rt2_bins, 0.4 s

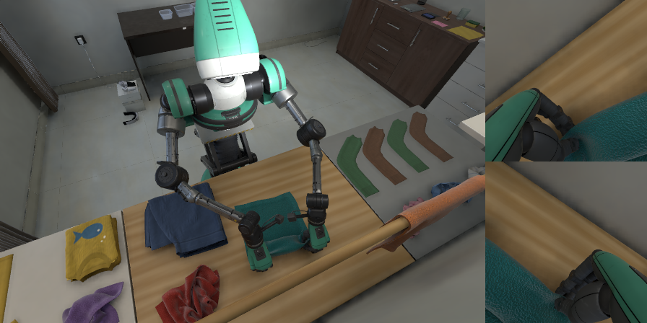R 659 -98 834, -13 9 -99, 99 -4 -14, 0, tips 15 35 125, 21 51 126, 3 49 125, -13 47 122, -28 48 110. L 675 82 833, -15 -9 -99, -99 5 14, 5, tips 16 -32 125, 22 -53 126, 8 -52 127, -13 -48 122, -28 -49 109. Base. Camera 831 -265 1738, -55 25 -80, 40 92 1

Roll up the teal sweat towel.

0 120 129 145 127 85 128 255 128 128 128 128 128 128 128 128 128 128 128 128 128 128 128 121 128 146 126 85 129 255 128 128 128 128 128 128 128 128 128 128 128 128 128 128 128 128 128 128
